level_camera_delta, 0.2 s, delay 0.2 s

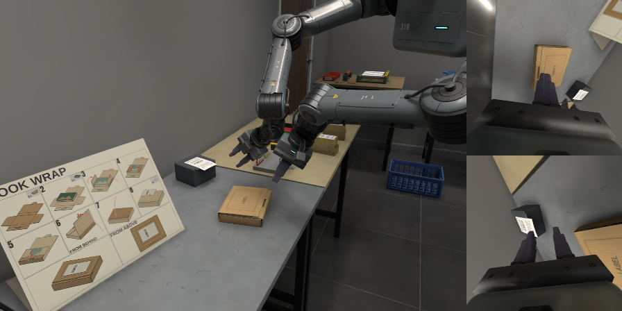R 2 467 1089, -56 71 44, 52 71 -48, 36. L 117 432 869, -42 89 18, -85 -45 28, 0. Base. Camera 1392, -1 38 92, 100 2 0

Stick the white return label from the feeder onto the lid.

R431513525514499510500 L469507490498484512501 B500500500
